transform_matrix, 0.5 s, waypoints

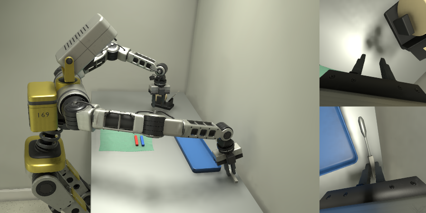R 653 -418 21, 34 -5 -94, 93 -12 34, 13. L 546 199 62, 0 0 -100, 100 -2 0, 42. Base. Camera -84 -1338 795, 35 84 -41, 93 -35 9
right matrix: 0.133 0.931 0.339 0.653 0.991 -0.124 -0.047 -0.418 -0.001 0.342 -0.940 0.021; gripper: 0.013
left matrix: 0.023 1.000 0.001 0.546 1.000 -0.023 0.003 0.199 0.003 0.001 -1.000 0.062; gripper: 0.042
base: 0.000 0.000 0.000

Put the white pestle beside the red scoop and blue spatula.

right matrix: 0.125 0.944 0.306 0.618 0.992 -0.119 -0.038 -0.372 0.001 0.308 -0.951 0.075; gripper: 0.009
left matrix: 0.024 1.000 0.002 0.546 1.000 -0.024 0.002 0.199 0.002 0.001 -1.000 0.062
